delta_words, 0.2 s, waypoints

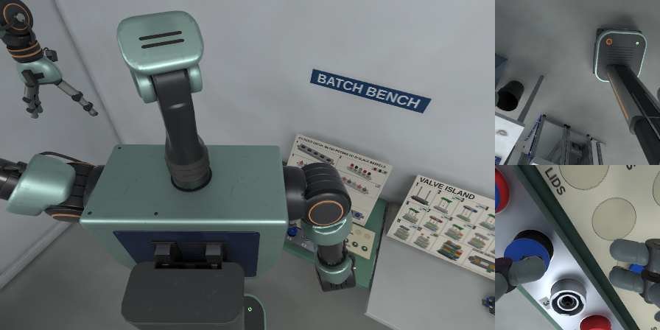R 237 1024 580, -1 100 1, 83 1 56, 46, tips 0 -32 130, 12 31 130, -12 31 130. L -482 436 575, 0 100 0, 100 0 0, 126, tips 0 75 145, 12 -74 147, -12 -74 147. Base. Camera 1882, 1 75 66, 100 -1 0

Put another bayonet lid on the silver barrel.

R right 31 down 1 away 30 ccw 26 close 1t500500500i500500500m500501501 L right 1 away 1 tipaway 0 B500500500
